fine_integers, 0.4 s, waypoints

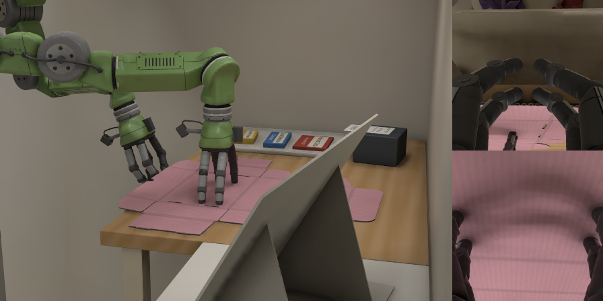R 585 -21 15, 2 0 -100, -4 100 0, 126, tips 18 -75 147, 18 75 146, -18 73 147, -18 -75 147. L 396 89 -8, 40 -1 -92, 4 100 0, 10, tips 18 13 146, 18 -13 147, -18 -13 146, -18 14 146. Base. Camera 965 -1376 464, -25 93 -25, 97 26 0
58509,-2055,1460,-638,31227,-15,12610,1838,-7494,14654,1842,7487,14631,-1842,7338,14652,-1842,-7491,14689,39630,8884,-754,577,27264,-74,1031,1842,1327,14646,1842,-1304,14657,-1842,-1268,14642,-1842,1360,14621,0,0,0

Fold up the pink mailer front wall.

58077,-2206,310,-670,31359,-10,11846,1931,-6938,14871,1842,6818,14902,-1842,6989,14749,-1842,-7072,14791,41105,8795,2633,610,27910,-115,1081,1842,1365,14685,1842,-1355,14698,-1842,-1342,14715,-1842,1320,14714,10,-3,-3
